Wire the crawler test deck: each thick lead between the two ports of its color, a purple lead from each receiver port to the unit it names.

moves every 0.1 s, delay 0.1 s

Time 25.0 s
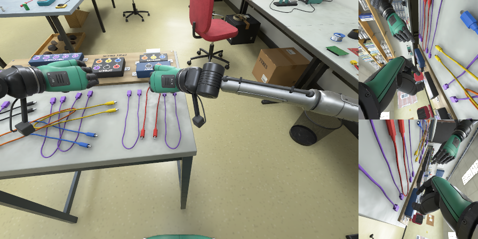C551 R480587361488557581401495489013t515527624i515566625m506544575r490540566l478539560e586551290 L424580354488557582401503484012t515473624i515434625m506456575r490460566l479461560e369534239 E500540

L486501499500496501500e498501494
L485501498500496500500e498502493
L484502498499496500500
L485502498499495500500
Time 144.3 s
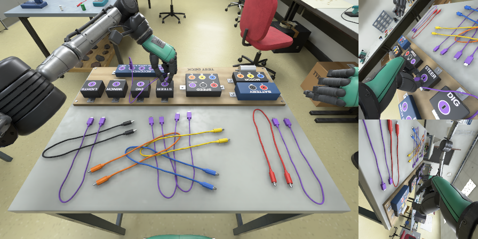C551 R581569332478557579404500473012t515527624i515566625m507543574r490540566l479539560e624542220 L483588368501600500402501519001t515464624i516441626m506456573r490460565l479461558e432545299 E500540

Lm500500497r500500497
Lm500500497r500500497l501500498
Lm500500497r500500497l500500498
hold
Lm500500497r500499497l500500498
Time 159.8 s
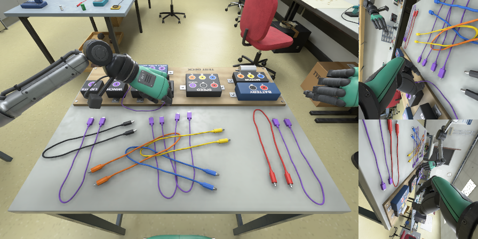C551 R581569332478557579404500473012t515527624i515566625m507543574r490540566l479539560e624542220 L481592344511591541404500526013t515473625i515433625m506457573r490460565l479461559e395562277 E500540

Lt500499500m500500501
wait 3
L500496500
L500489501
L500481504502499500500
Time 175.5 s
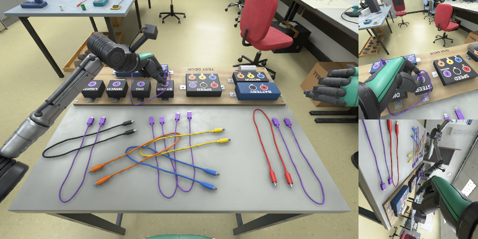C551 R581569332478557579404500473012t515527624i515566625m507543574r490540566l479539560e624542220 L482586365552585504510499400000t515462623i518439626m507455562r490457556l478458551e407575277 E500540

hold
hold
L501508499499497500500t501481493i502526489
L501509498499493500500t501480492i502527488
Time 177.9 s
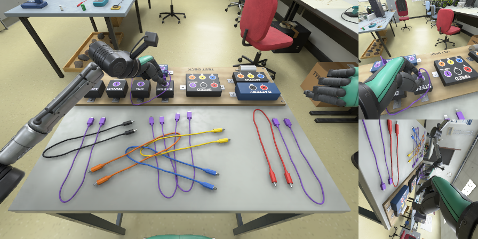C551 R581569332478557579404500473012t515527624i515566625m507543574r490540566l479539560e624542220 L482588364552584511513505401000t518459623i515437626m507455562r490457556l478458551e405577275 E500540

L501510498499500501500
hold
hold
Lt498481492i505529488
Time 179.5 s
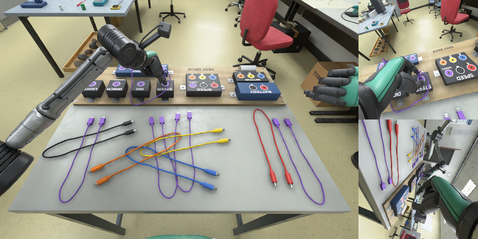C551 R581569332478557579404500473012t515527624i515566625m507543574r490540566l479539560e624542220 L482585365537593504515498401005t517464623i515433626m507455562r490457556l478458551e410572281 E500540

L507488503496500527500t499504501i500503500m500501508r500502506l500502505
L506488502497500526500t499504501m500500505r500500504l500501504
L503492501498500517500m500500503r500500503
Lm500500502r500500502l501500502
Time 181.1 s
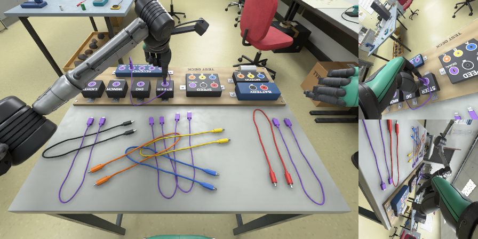C551 R581569332478557579404500473012t515527624i515566625m507543574r490540566l479539560e624542220 L483581366500600499516499401000t515464624i516443625m506456574r490460566l479461559e423560293 E500540

L500506500t499500500i500499500
L500505499
hold
L499504500t500501501
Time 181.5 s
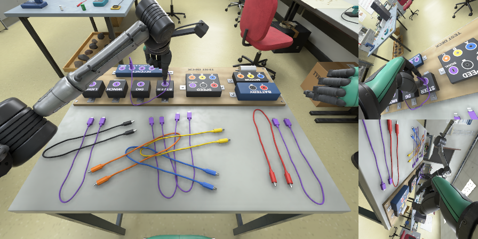C551 R581569332478557579404500473012t515527624i515566625m507543574r490540566l479539560e624542220 L483582367500600499515499401000t515464624i516441626m506456575r490460566l479461560e423560293 E500540

hold
Li500501500
Li500502500
Lt501496499i500503499
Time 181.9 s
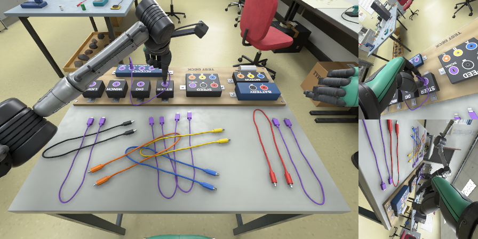C551 R581569332478557579404500473012t515527624i515566625m507543574r490540566l479539560e624542220 L483582367500600499515499401002t514465625i516441626m506456575r490460566l479461560e423560293 E500540

Lt501491497i501508497m500500498r500499498l500500499
Lm500500497r500500497l500500498
L500503499m500500497l500500497
L501503498t501494498i501508498m500500497r500500498
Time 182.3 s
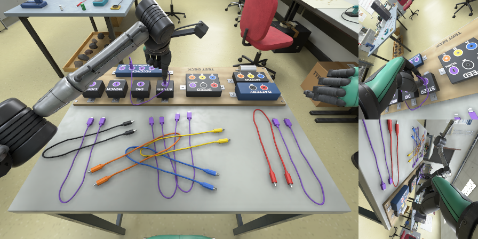C551 R581569332478557579404500473012t515527624i515566625m507543574r490540566l479539560e624542220 L483582367500600499515499401000t515463624i516441625m506456573r490460564l479461558e422560293 E500540

L501505497r500499498
L501507496m500500498
L500509497
L500510497
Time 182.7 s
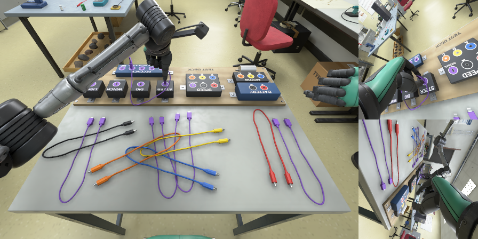C551 R581569332478557579404500473012t515527624i515566625m507543574r490540566l479539560e624542220 L483583366500600500515500401000t515463624i516440626m506456570r491459562l479461556e422561293 E500540

L499512498
L499513498t501492498i502511497m500500499l500499499
L499508500t501490497i502512496r499500499
L499508499
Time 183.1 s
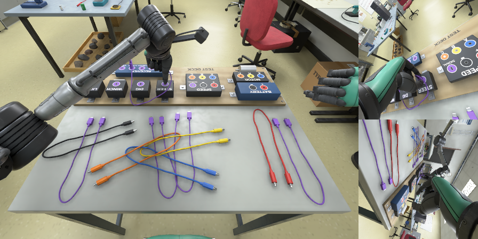C551 R581569332478557579404500473012t515527624i515566625m507543574r490540566l479539560e624542220 L483585366500600499515499401001t515465624i516441626m506456569r491459562l479460556e422562292 E500540

Lt501488496i502513495m500500498r500499498l500500498
L499507500t501486496i502514495r500499498
L499502500t501486496i502515495m500500497r500499498
L499496500t502485495i503516494r500499498l500499499
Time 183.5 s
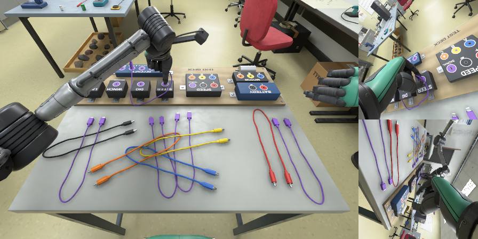C551 R581569332478557579404500473012t515527624i515566625m507543574r490540566l479539560e624542220 L483586366500600500515500401001t515464624i516441625m506456568r490458560l478460554e422562292 E500540

L499495500t502483495i503518494m500500498l500499499
Lt502482494i503519493m500500498r500500498l500499499
Lt502481493i503520492l500500499
Lt502479492m500500498r500499498l500500499
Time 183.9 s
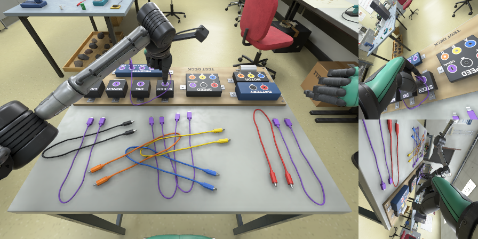C551 R581569332478557579404500473012t515527624i515566625m507543574r490540566l479539560e624542219 L483584366500600499515499401001t514465625i516441626m506456565r490458558l478459553e423562292 E500540

hold
L499501500500501500500
L499500500500504500500
L499500500500507500500e493497499
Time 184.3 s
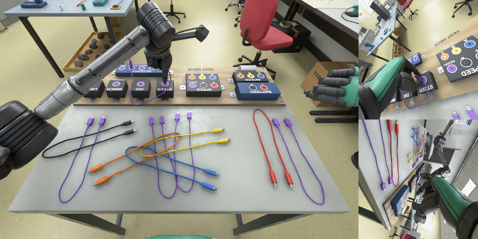C551 R581569332478557579404500473012t515527624i515566625m507543574r490540566l479539560e624542220 L483584366500600499514499401001t514464624i516441626m507456563r490457556l478459552e422562292 E500540

L500501500
L500502500500503500500
L500503500i504520491m500499499l501499499
L500504500
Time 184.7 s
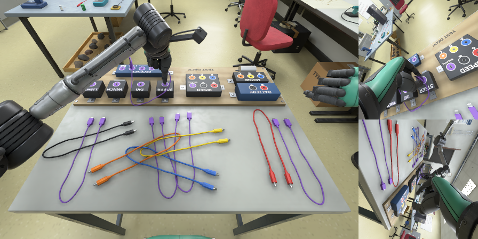C551 R581569332478557579404500473012t515527624i515566625m507543574r490540566l479539560e624542220 L483584366499600499508499400001t514464624i516441626m507456563r490457556l478459552e421561292 E500540

L500505500
L499505500
Lt505480492
hold
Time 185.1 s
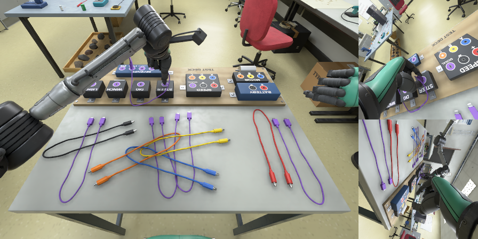C551 R581569332478557579404500473012t515527624i515566625m507543574r490540566l479539560e624542220 L483585366500600499508499400001t512464624i518442625m507455563r490457556l478458551e420561292 E500540

hold
Lt507481493i501518493
Lt507482494i501517494
L500504499504500500500i501516494
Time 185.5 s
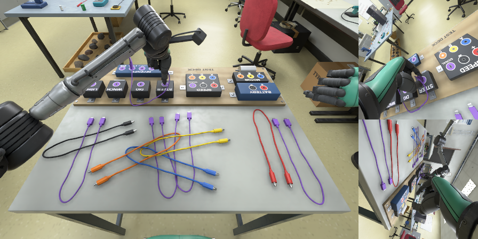C551 R581569332478557579404500473012t515527624i515566625m507543574r490540566l479539560e624542220 L483585366500600499508499400001t513464624i517442625m507455562r490457556l478458551e420561292 E500540

L500504497509499500500t505483495
L499504497509498501500
Lt502484495i502516494
L499504502496500500500
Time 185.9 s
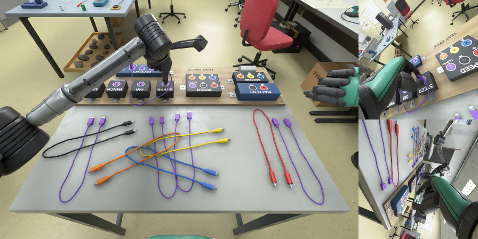C551 R581569332478557579404500473012t515527624i515566625m507543574r490540566l479539560e624542220 L483585365499600509509509401001t516464625i516441626m507455562r490457556l478458551e418563291 E500540

L499504504490501500500
L500504503490501500500
L500504501
hold
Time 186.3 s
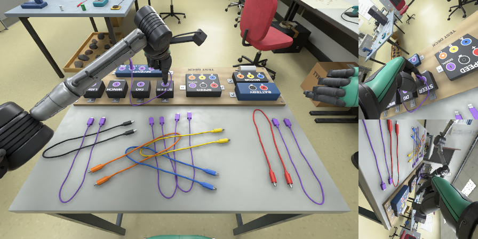C551 R581569332478557579404500473012t515527624i515566625m507543574r490540566l479539560e624542220 L483585366499600499508499400001t516464625i516441626m507455562r490457556l478458551e420562292 E500540

hold
L499505500500504500500
L499506500500507500500
L498506499503506500500t501483494i502517494
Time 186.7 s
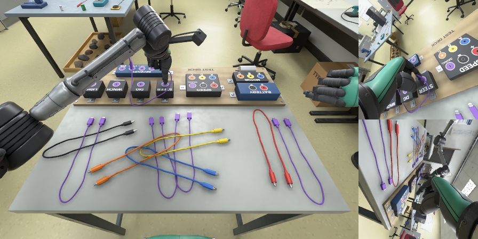C551 R581569332478557579404500473012t515527624i515566625m507543574r490540566l479539560e624542220 L483585366499600499505500400001t516464625i516441625m507455562r490457556l478458551e420562292 E500540

L498507498505502500500
L499507501498500500500
L499507504489500500500
L499506503492500501500
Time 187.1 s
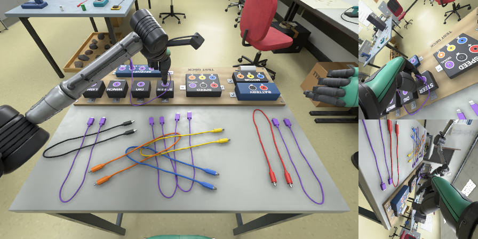C551 R581569332478557579404500473012t515527624i515566625m507543574r490540566l479539560e624542220 L483585366500600500501500400001t515464624i516441626m507455562r490457556l478458551e418563291 E500540

L499506499500500501500
L499506498504500500500
L499506498502500500500
hold
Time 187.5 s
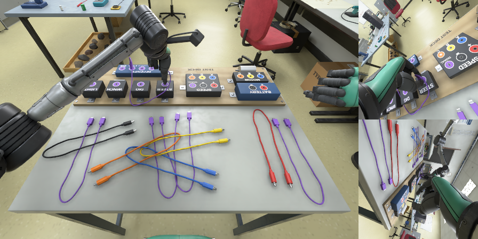C551 R581569332478557579404500473012t515527624i515566625m507543574r490540566l479539560e624542220 L483585366500600499501499400001t515464624i516441626m507455562r490457556l478458551e420562292 E500540

hold
hold
L499504500
L499502500
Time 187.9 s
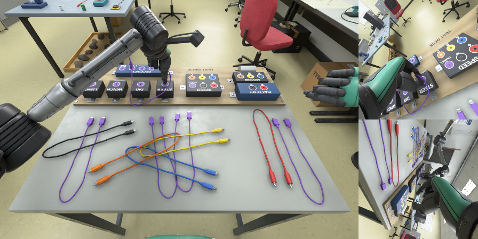C551 R581569332478557579404500473012t515527624i515566625m507543574r490540566l479539560e624542220 L483585366499600499501499400001t515464624i516441626m507455562r490457556l478458551e419562291 E500540

L499502499503500500500
L499502498507500500500
L499503497510499500500t500484495i503518493
L499503497510499500500e489504494
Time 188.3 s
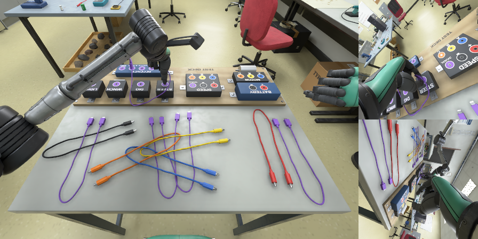C551 R581569332478557579404500473012t515527624i515566625m507543574r490540566l479539560e624542220 L483585366499600505501505400001t515464624i516441626m507455562r490457556l478458551e418563290 E500540

L500504498
L500505500
L500506501
L499507501498500500500
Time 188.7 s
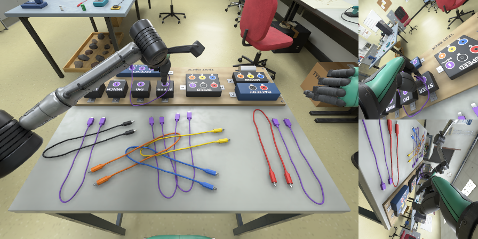C551 R581569332478557579404500473012t515527624i515566625m507543574r490540566l479539560e624542220 L483585365499599513502513401001t514465625i516441625m507455562r490457556l478458551e415564289 E500540

L499507501497500501500
L499507501497500501500
hold
L499507501t503483494
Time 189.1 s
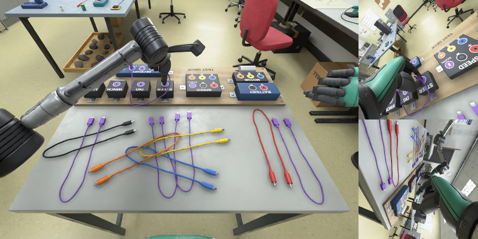C551 R581569332478557579404500473012t515527624i515566625m507543574r490540566l479539560e624542220 L483585365499599511501511401001t513464625i516441625m507455562r490457556l478458551e416564290 E500540

L499507501499500500500
hold
hold
L498507501497494500500
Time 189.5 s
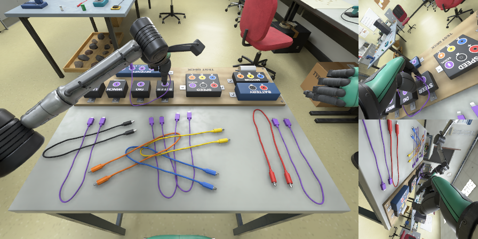C551 R581569332478557579404500473012t515527624i515566625m507543574r490540566l479539560e624542220 L483585365499599510501510401001t514464624i516441625m507455562r490457556l478458551e416563290 E500540

L498507502496488501500
L498507502495484501500
L498507501496486501500
L498507501497498500500
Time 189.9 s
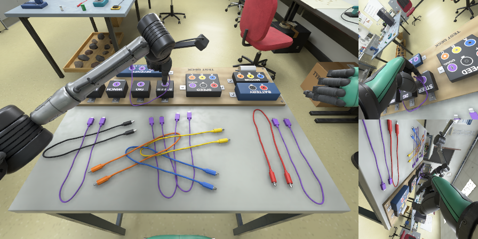C551 R581569332478557579404500473012t515527624i515566625m507543574r490540566l479539560e624542220 L483586366498600506516506401001t514464624i516441625m507455562r490457556l478458551e420563291 E500540

L498506501498510500500
L499506501499515500500
L500506500499511500500
L502506500499501500500
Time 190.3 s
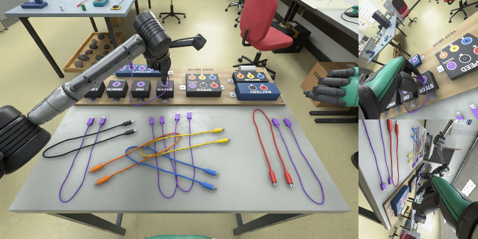C551 R581569332478557579404500473012t515527624i515566625m507543574r490540566l479539560e624542220 L483586366499600505505505400001t514465624i516441625m507455562r490457556l478458551e419563291 E500540

L502507500499491500500
L502506500500486501500
L501506500500487501500
L498506500499496501500
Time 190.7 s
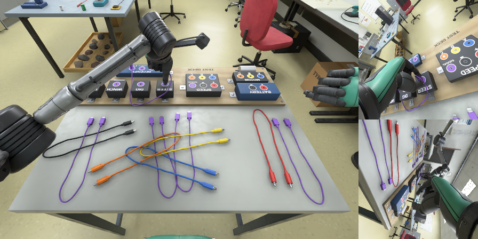C551 R581569332478557579404500473012t515527624i515566625m507543574r490540566l479539560e624542220 L484586366498600505516505401001t514464624i516441625m507455562r490457556l478458551e421563292 E500540

L497506500499506500500
L496506500499507500500
hold
hold
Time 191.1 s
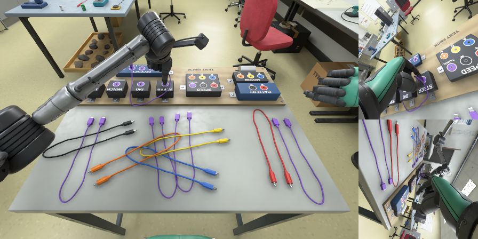C551 R581569332478557579404500473012t515527624i515566625m507543574r490540566l479539560e624542220 L483586366498600505512505401001t514464624i516441625m507455562r490457556l478458551e421563291 E500540

hold
L499504500t502491497i502509497
L499503500t501500500i500501500
L499502500t500501500i500499500
L500501499t500501500i500498500
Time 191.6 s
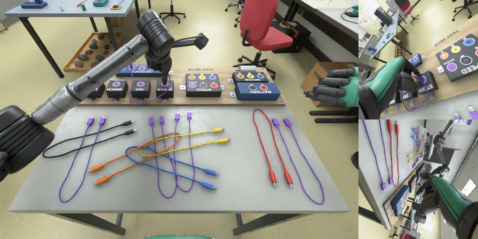C551 R581569332478557579404500473012t515527624i515566625m507543574r490540566l479539560e624542220 L483586366498600504512505401002t514465624i516441625m507455562r490457556l478458551e420563291 E500540

L500500499t500502500i500498500
L500499499t500502500i500498500
L500495500499500499500t500503500i499497500e499495502
L501491500497501499500
